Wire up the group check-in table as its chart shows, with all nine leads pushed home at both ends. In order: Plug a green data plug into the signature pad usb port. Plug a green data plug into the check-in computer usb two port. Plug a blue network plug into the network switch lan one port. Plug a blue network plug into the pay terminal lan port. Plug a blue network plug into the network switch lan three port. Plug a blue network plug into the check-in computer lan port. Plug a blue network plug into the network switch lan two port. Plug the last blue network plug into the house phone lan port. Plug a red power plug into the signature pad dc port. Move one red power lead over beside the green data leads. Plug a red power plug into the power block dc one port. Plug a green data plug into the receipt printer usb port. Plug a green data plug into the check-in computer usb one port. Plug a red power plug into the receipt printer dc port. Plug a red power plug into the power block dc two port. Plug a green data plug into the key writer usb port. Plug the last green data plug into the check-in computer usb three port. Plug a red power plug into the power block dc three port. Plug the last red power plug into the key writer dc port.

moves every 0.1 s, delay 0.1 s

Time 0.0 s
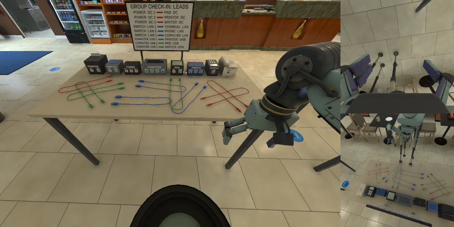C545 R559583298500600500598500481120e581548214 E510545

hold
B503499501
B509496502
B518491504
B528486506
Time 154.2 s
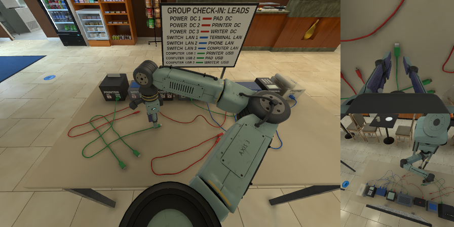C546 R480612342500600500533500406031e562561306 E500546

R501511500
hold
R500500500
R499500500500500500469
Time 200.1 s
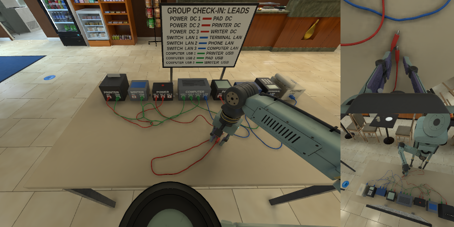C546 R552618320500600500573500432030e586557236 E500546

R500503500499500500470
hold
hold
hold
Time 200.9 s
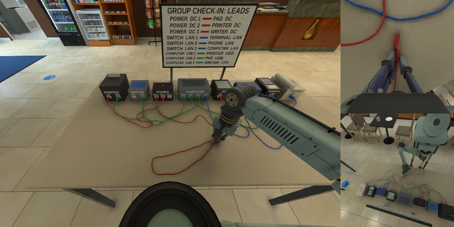C546 R552618320500600501574501432010e586557236 E500546

hold
hold
hold
hold
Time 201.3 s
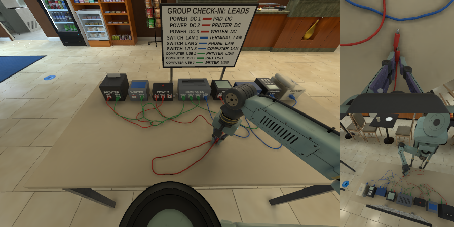C546 R552618320500600501574500432010e586557236 E500546

R501486499500501499500e497488497
R500467500501500498500e495480496
R495451504502498499500e493477502
R488445509501495500500e492475514
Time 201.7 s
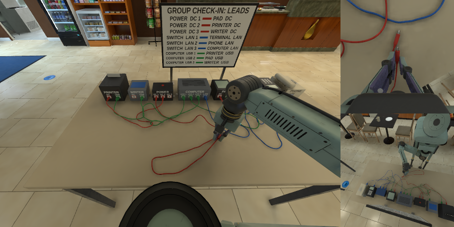C546 R551605321502600503574501433010e584550236 E500546

R474456521499489500500e494478533
R459470533499484500500e493481552
R451486540500481500500e490488561
R448495542501479500500e487494563
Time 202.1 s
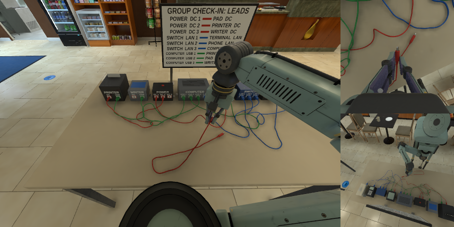C546 R535591334501600502587500451010e580542256 E500546

R448500541501479500500e483498562
R448502541501479500500e479500561
R449509541501479501500e476504559
R452518540501481501500e475510554
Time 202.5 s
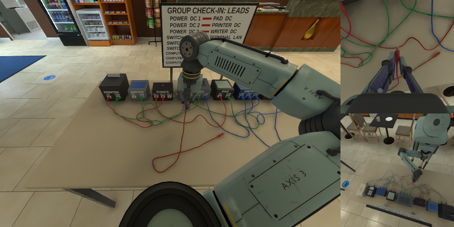C546 R513593352501600502598500481010e572542283 E500546

R459529541501484501500e475517550
R468536542501487500500e476521544
R481533543501492500500e479520535
R491527543e481518528
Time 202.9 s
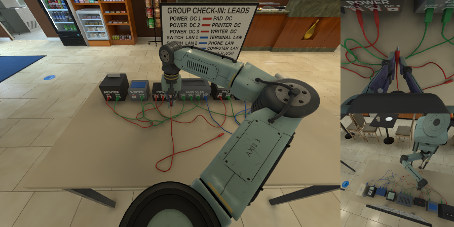C546 R499604368500600501600500500010e563547300 E500546

R498517536e485513520
R500509527e488508514
R501503515e495503505
R501501505501500500500
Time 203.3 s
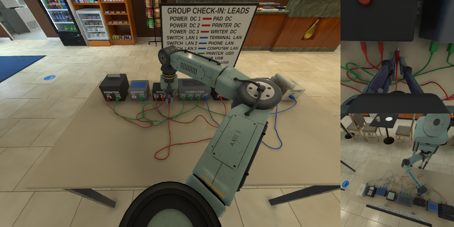C546 R498611382500600502600500500010e555553311 E500546

R501500501
hold
hold
R500500502500499500500
R500500504500498500500
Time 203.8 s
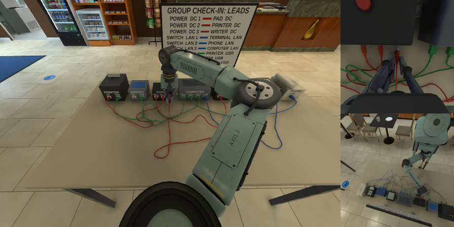C546 R499611383500600502600500501010e555553311 E500546

R500500505
R500500505
R500500505
R500500505
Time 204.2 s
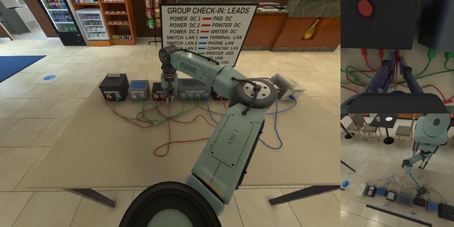C546 R499611385500600502600500502010e553554312 E500546

R500500506
R500500506
R500500507
R500500508
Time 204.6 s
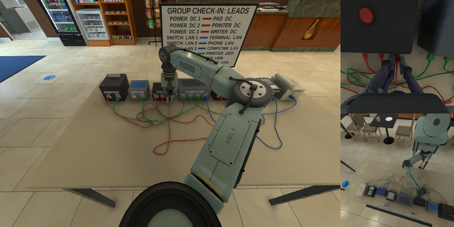C546 R499611386500600502600500502010e552554313 E500546

R500500509
R500500510
hold
hold
